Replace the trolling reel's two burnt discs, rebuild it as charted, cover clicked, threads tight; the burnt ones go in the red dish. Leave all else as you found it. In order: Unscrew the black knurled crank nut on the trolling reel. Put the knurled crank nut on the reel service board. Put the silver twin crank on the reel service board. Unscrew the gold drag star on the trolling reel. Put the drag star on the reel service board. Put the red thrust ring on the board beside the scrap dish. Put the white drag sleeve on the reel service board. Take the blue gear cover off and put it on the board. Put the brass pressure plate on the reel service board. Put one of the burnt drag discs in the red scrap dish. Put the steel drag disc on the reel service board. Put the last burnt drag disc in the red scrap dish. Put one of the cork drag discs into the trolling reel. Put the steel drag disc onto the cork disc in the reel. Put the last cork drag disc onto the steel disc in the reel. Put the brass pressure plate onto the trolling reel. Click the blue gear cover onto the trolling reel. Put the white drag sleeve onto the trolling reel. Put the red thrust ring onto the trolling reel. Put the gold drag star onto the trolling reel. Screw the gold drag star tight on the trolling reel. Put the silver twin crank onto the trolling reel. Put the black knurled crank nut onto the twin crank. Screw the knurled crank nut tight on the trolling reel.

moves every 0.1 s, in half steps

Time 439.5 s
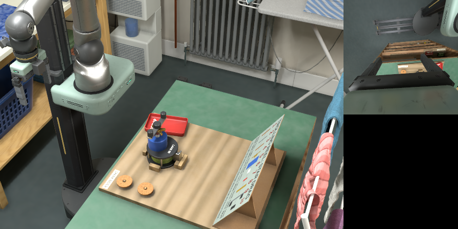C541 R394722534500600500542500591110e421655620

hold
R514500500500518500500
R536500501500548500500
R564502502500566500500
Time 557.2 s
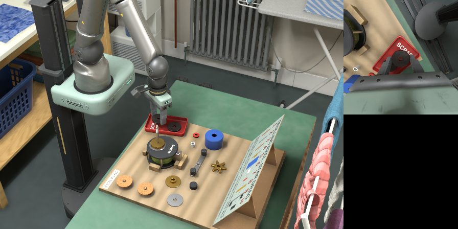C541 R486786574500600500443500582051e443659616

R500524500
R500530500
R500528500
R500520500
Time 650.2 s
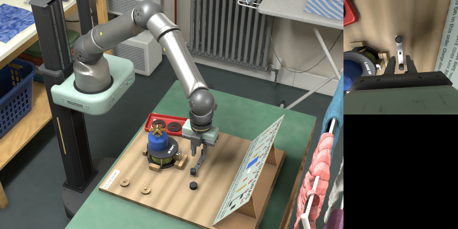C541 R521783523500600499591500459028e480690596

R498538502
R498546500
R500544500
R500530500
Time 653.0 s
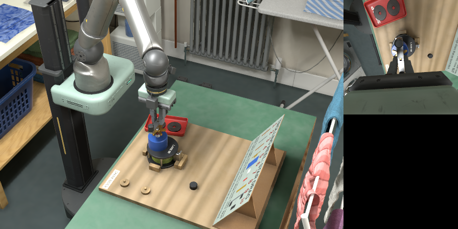C541 R487754535501600500590499457017e453664613

hold
hold
hold
hold
R502510500
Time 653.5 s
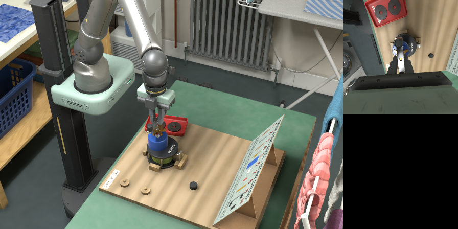C541 R486754535500600500590500456017e453664613

R502520500
R500524500
R498524500
R500516500
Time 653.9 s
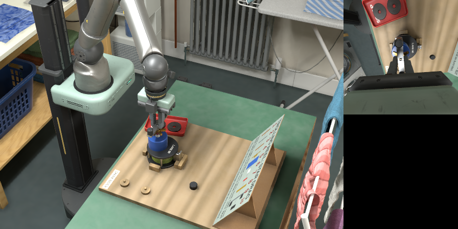C541 R487759535500600500590500457017e455665612

R500508500
R500504500
hold
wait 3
R500502500500500500511
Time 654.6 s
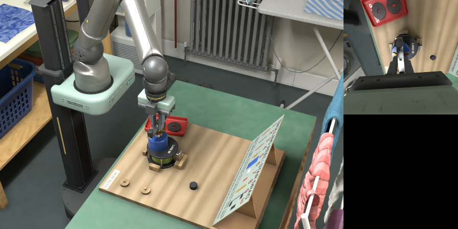C541 R487760535500600500590500457017e455665611

hold
hold
hold
hold
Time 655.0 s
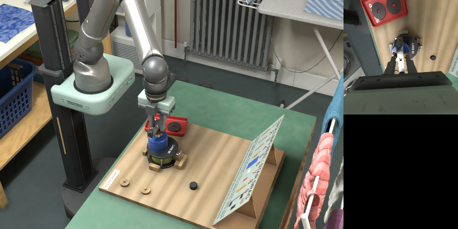C541 R487760535500600500590500457028e455665611

hold
hold
hold
R500474498500488500500
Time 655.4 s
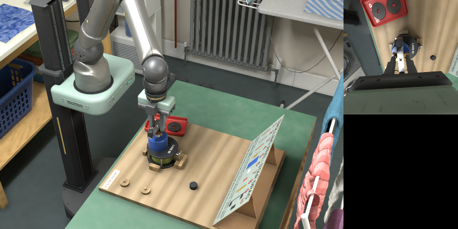C541 R487760535500600500591500458028e455665611

R505450493500474500508
R522450473500452500500
R543468449500434500500
R558500429500426500500
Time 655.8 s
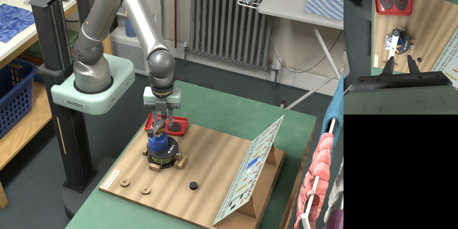C541 R493750527500600500600500497036e455666608

R562530423500426500500
R562552425500426500500
R558562429500426500500
R553570432498426500500
